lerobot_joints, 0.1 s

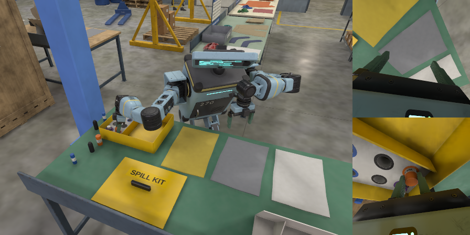R joints 123 32 96 131 110 78 101, 55 -630 72, 1 -30 -96, 100 4 0, 31. L joints 138 12 -85 97 -71 97 -94, 432 -7 248, 0 0 -100, 0 100 0, 110. Torso joints 371. Base. Camera 1257 -598 996, -77 23 -59, 29 96 -1
{"right_j1.pos": 122.8, "right_j2.pos": 32.1, "right_j3.pos": 96.2, "right_j4.pos": 131.4, "right_j5.pos": 110.2, "right_j6.pos": 78.3, "right_j7.pos": 101.0, "right_grip.pos": 28, "left_j1.pos": 138.1, "left_j2.pos": 12.4, "left_j3.pos": -84.8, "left_j4.pos": 96.7, "left_j5.pos": -70.8, "left_j6.pos": 96.7, "left_j7.pos": -93.7, "left_grip.pos": 100, "t1.pos": 371.5, "forward.pos": 0.0, "left.pos": 0.0, "turn_left.pos": 0.0}

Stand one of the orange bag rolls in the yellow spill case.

{"right_j1.pos": 122.5, "right_j2.pos": 32.2, "right_j3.pos": 97.5, "right_j4.pos": 131.2, "right_j5.pos": 111.2, "right_j6.pos": 77.7, "right_j7.pos": 100.8, "right_grip.pos": 23, "left_j1.pos": 138.1, "left_j2.pos": 12.3, "left_j3.pos": -84.8, "left_j4.pos": 96.6, "left_j5.pos": -70.9, "left_j6.pos": 96.7, "left_j7.pos": -93.7, "left_grip.pos": 100, "t1.pos": 371.5, "forward.pos": -0.1, "left.pos": 0.0, "turn_left.pos": 0.0}
